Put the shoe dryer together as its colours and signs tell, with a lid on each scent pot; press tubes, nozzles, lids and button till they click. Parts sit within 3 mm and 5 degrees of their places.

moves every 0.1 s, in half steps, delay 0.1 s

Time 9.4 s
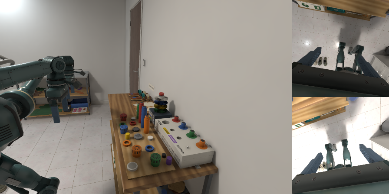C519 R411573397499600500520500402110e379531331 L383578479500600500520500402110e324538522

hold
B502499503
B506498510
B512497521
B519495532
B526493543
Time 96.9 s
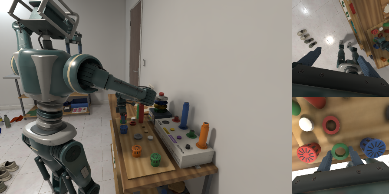C519 R466630497505600503526502403049e506559436 L371519536500600500589500454110e300479517

R589456458
R592466456
R594468455
R594468455
R594468455
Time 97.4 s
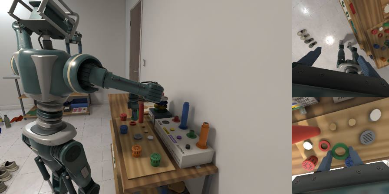C519 R489618486505600503526502403049e512547416 L371519536500600500589500454110e300479517

R596468453
R594470455
R594470455
R594468455
R596468453500500498500
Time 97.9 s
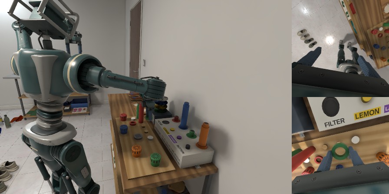C519 R514609474506600503526502403049e511538399 L371519536500600500589500454110e300479517

R594468453
R594468453
R596468455
R596468455
R595470457
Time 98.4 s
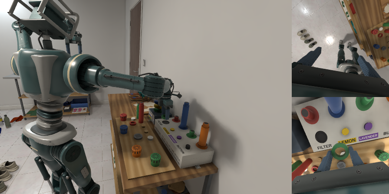C519 R539601462506600504526502403049e509533391 L371519536500600500589500454110e300479517

R594472455
R594474455
R594484455
R592500456
R570540467e509512531
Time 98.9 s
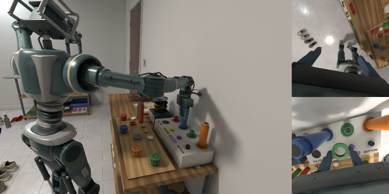C519 R565594450506600504526502403049e510534394 L371519536500600500589500454110e300479517

R545574479
R525576490
R515560492
R508536497
R502520500
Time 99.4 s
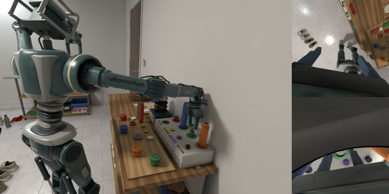C519 R576608445507600504526502403049e512538401 L371519536500600500589500454110e300479517

hold
R498504500
hold
R500500500
hold
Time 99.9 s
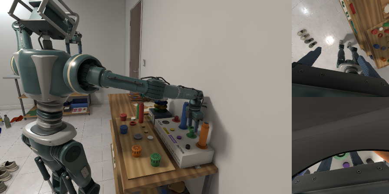C519 R577611445507600503526501403049e512539402 L371519536500600500589500454110e300479517

R500502500
R498508500
R498518500
R498528500
R500532500
R500532500
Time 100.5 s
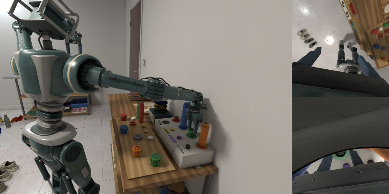C519 R576615445507600504526502403049e512540403 L371519536500600500589500454110e300479517

R500530500
R500524500
R500512500
R500504500
hold
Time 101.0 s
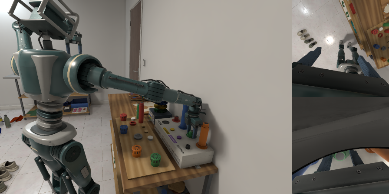C519 R576621445507600503526501403049e512543405 L371519536500600500589500454110e300479517

hold
R500502500500500500515
hold
hold
hold
R500484500
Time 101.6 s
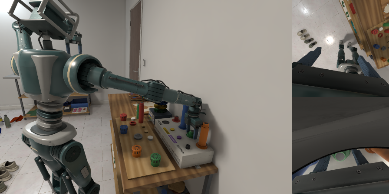C519 R576622445507600503526502403064e512543405 L371519536500600500589500454110e300479517

R500458500
R483444496
R454446491
R425462483
R404484478
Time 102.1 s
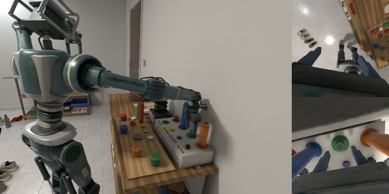C519 R572612444507600503526501403064e511538397 L371519536500600500589500454110e300479517

R393500478
R390506478
R390506484
R390508492e476476459
R393508512e484490476
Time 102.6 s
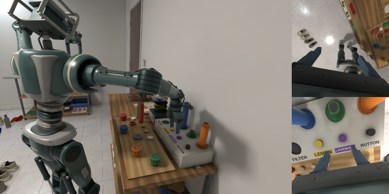C519 R545610439508600503526501403064e503526379 L371519536500600500589500454110e300479517

R403506539
R412506562
R425506580
R434506589
R437506592
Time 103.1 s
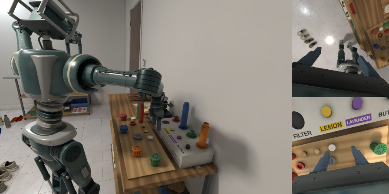C519 R521612450507600503526501403064e504528380 L371519536500600500589500454110e300479517

R439504590
R437504590
R437504592
R437504592
R439504590e509536598
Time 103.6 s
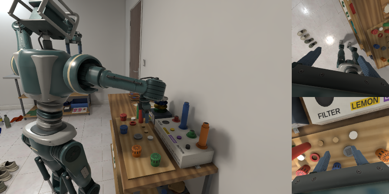C519 R504613474506600503526501403064e511540401 L371519536500600500589500454110e300479517

R437506592
R439510590
R438518588
R450540572
R466574546
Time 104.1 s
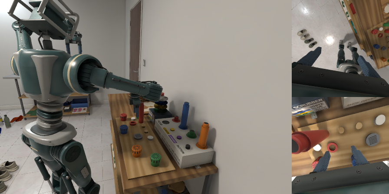C519 R488615498506600503526501403064e511550427 L371519536500600500589500454110e300479517

R485586522
R494572511
R497544505
R498518502e499502504
hold
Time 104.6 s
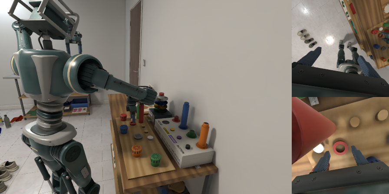C519 R483632505506600503526501403064e506559436 L371519536500600500589500454110e300479517

hold
hold
hold
R500514500
R500526500
R500530500
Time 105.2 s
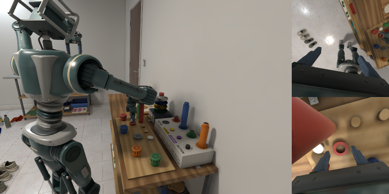C519 R483634505506600503526502403064e506559436 L371519536500600500589500454110e300479517

R500524500
R500514500
R500504500
R500500500
R500500500500500500473
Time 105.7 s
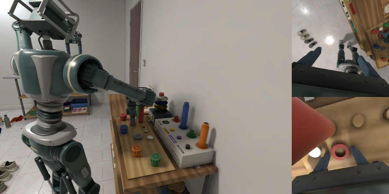C519 R483639505506600503526501403064e505561437 L371519536500600500589500454110e300479517

hold
hold
hold
R500496500
R500472500
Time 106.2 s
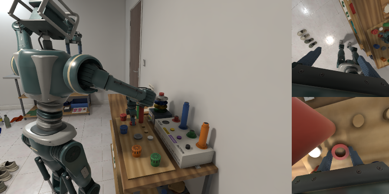C519 R483639505506600503526501403048e505561437 L371519536500600500589500454110e300479517

R500442500
R500412500
R502396500e518454495
R506386499
R512388498
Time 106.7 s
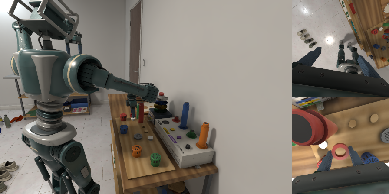C519 R483619505506600503526502403048e508555435 L371519536500600500589500454110e300479517

R522392497
R538400494
R567424488
R591456484
R607484484
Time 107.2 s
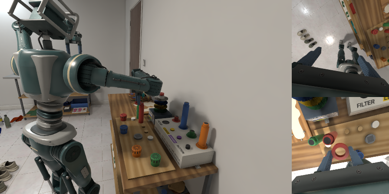C519 R494594503506600503526502403048e512544431 L371519536500600500589500454110e300479517

R613504483
R613516483e504490473
R611522483e503490479
R611524483
R611528483
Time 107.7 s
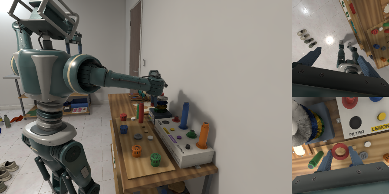C519 R523596499506600503526502403048e513541423 L371519536500600500589500454110e300479517

R609530484
R609534484
R605536484
R601536487
R581532490
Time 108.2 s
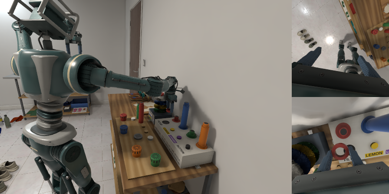C519 R552605494506600503526502403048e513543426 L371519536500600500589500454110e300479517

R558526493
R530520498
R512516500
hold
R500504500
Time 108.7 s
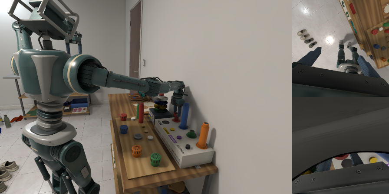C519 R563611493507600503526502403048e511546434 L371519536500600500589500454110e300479517

hold
hold
R500504500
R500508500
R500518500
R500526500
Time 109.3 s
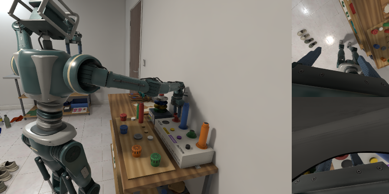C519 R563612493507600503526502403048e511546435 L371519536500600500589500454110e300479517

R500532500
R500532502
R500530500
R500524500
R500514500
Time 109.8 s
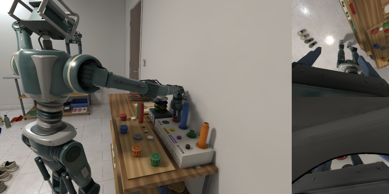C519 R563620493507600503526502403048e509550437 L371519536500600500589500454110e300479517

hold
hold
R500500500500500500516
hold
hold
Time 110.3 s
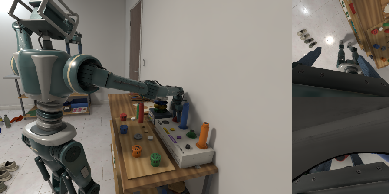C519 R563621493507600503526502403052e509550438 L371519536500600500589500454110e300479517

hold
R498486500
R498460500
R488430504e514464472
R473408510
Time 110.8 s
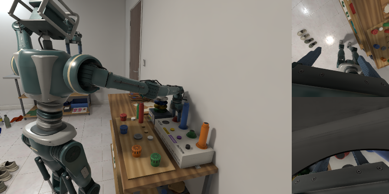C519 R563618493507600503526502403064e510549436 L371519536500600500589500454110e300479517

R455404513500500500490
R442408519
R432414520
R429414523
R425422523
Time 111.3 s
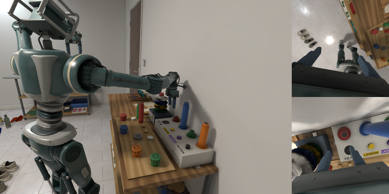C519 R551594497507600504526502403054e513540428 L371519536500600500589500454110e300479517

R415430529e501478506
R408454532498500502500e500482510
R400484533
R400518533
R402536533
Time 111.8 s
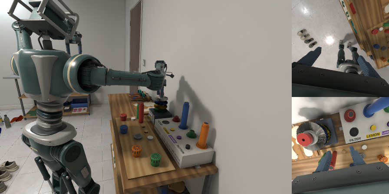C519 R528580504507600503526501403054e513536429 L371520536500600500589500454110e300479517

R403548531
R407552530
R417548529
R439536521
R463522512
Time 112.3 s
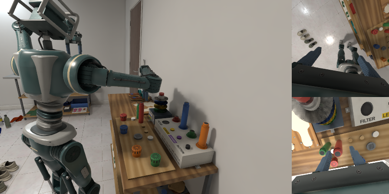C519 R503591512506600503526501403054e511542437 L371519536500600500589500454110e300479517

R484510504
hold
hold
R500514500
R500530500
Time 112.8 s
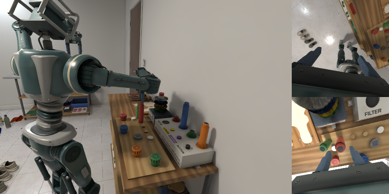C519 R498594514506600503526501403054e510544439 L371519536500600500589500454110e300479517

R500542500
R500542500e498508500
R500542500
R500540500
R500538500
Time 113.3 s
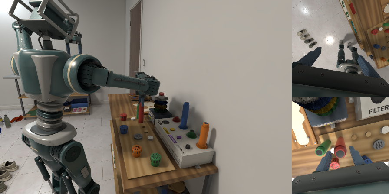C519 R498603514506600503526501403054e510546439 L371519536500600500589500454110e300479517

R500530500
R500518500
hold
hold
R500498500500500500472
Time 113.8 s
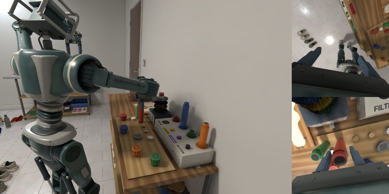C519 R498610514506600503526501403054e509549439 L371519536500600500589500454110e300479517

hold
hold
hold
hold
hold
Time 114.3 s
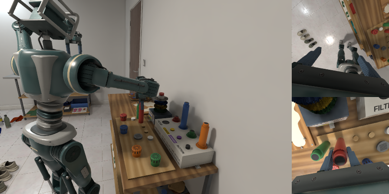C519 R498610514506600503526501403038e509549439 L371519536500600500589500454110e300479517

R500496500
R500476500
R502450500
R510422497
R519408493
R541410488
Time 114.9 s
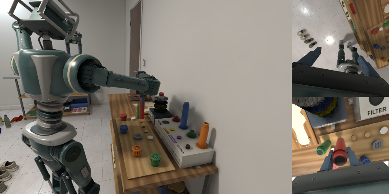C519 R500598513506600503526501403038e510546438 L371519536500600500589500454110e300479517

R560424481
R581448474e511470466
R591468470
R598482467
R598488467
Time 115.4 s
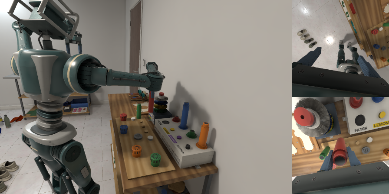C519 R518583507506600503526501403038e513538432 L371519536500600500589500454110e300479517

R600490467
R600490469
R600490467
R598490467
R595492470
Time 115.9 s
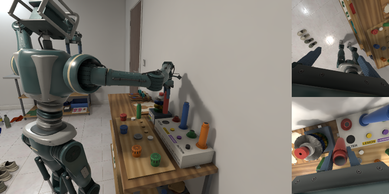C519 R545580498506600503526501403038e513536428 L371519536500600500589500454110e300479517

R587496473e499484520
R566502480
R545506487
R521510495
R506512499
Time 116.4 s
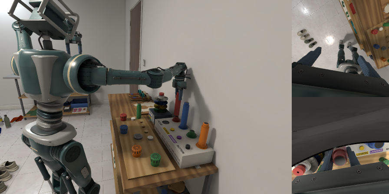C519 R563581493506600503526501403038e513534432 L371519536500600500589500454110e300479517

hold
hold
hold
R500504500
R498510500
R498518500
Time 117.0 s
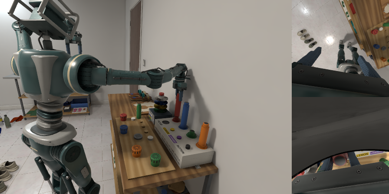C519 R563582493507600503526501403038e513534432 L371519536500600500589500454110e300479517

R500526500
R500530500
R500530500
R500530500
R500530500
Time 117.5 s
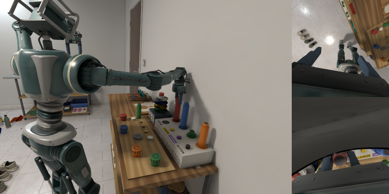C519 R563589493507600503526501403038e513537432 L371519536500600500589500454110e300479517

R500540500
R502546500
R500536500
R502522500
R500510500
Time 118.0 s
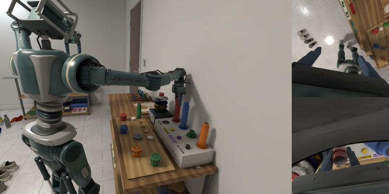C519 R562589493508600504526502403038e513538432 L370519536501600500589499454110e300479517

R500502500
R498498498
hold
hold
hold
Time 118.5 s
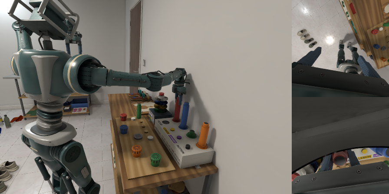C519 R563589493507600504526502403038e513538432 L371519536500600500589500454110e300479517

R498498500500500502523
hold
hold
R500500500498498500500
hold
R500502500500500500500
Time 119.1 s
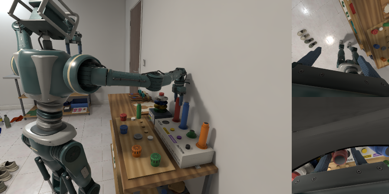C519 R563589493507600504526502403061e513538432 L371519536500600500589500454110e300479517

R500496498
R500472498
R500442500
R493416505
R480406513
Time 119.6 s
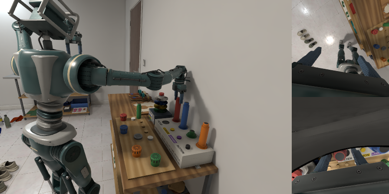C519 R563583493507600504526502404061e513536432 L371519536500600500589500454110e300479517

R448430530e500472502
R420468544500500500493
R405496553
R399508556
R397516558
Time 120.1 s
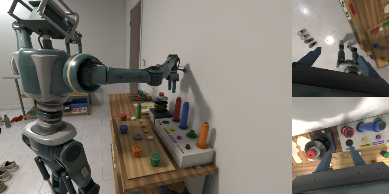C519 R548569501507600504526502404054e513531433 L371519536500600500589500454110e300479518

R401518555e494506529
R403524555
R405530555
R407544552
R414558547
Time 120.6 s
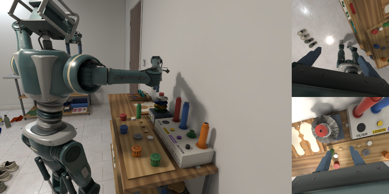C519 R521574516507600504526502404054e511534441 L371519536500600500589500454110e300479517

R426570544
R431580541
R433586538
R439582536e477530536
R452566528
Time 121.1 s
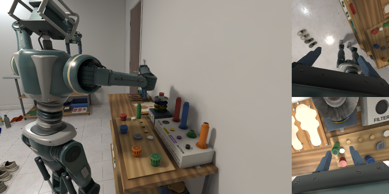C519 R501593527506600503526502403054e506544451 L371519536500600500589500454110e300479517

R465546520
R479526509
hold
hold
hold
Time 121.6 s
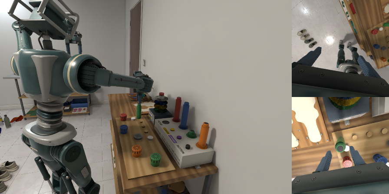C519 R493604532506600503526502403054e502548456 L371519536500600500589500454110e300479517

R502514502
R502530502
R500542500
R500542500
R500542500
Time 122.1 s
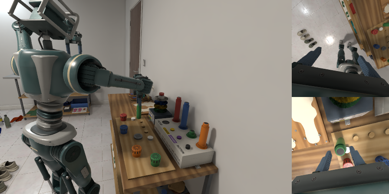C519 R493610532506600503526502403054e501550456 L371519536500600500589500454110e300479517

R502540500
R500536500
R500530500
R500518500
hold
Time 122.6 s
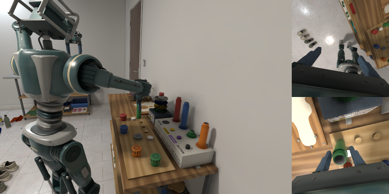C519 R493620532506600503526502403054e500554456 L371519536500600500589500454110e300479517

hold
R500498500500500500472
hold
hold
hold
